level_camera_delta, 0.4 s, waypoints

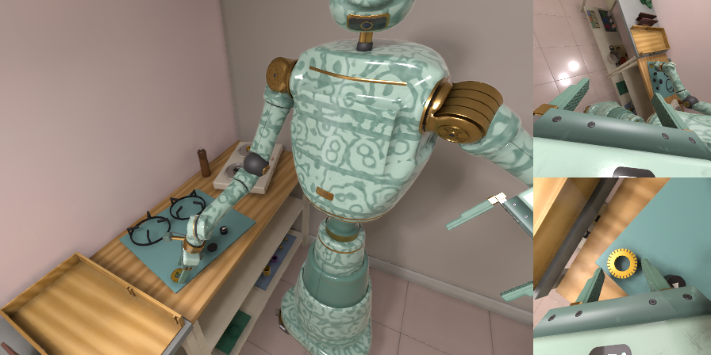R -340 799 579, -47 87 -13, -27 0 96, 65. L 323 379 280, -74 67 -1, -39 -41 82, 110. Base. Camera 842, -3 58 81, 100 6 0

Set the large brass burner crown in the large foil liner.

R492513499 L500500500500500500500 B500500500
